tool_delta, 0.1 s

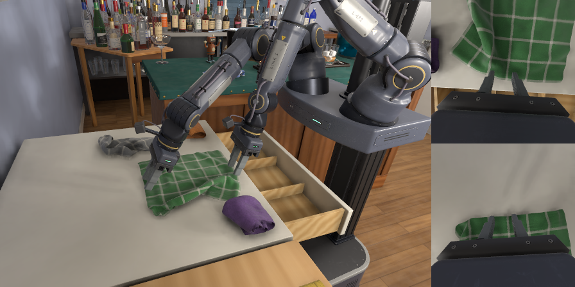R -170 491 640, -45 88 -15, -33 0 95, 38. L 81 491 726, -29 95 -10, -33 0 94, 38. Base. Camera 1301, 2 49 87, 100 -4 0

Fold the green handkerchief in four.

R501501503500500500500 L499501502500500500500 B500500500
